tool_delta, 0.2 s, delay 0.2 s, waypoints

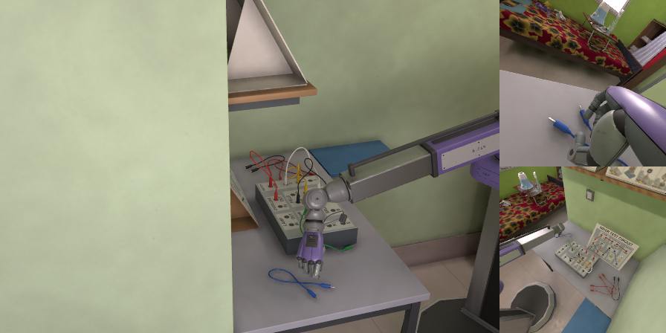R 203 1088 1350, 11 99 0, -26 3 -96, 8, tips 17 28 104, 18 67 105, 6 36 86, -9 32 78, -18 32 70. Base. Camera 1928, 0 47 88, 100 0 0

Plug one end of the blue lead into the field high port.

R517500535500500500499t500500500i500500500m500500500r500500500l500501500 B501500500
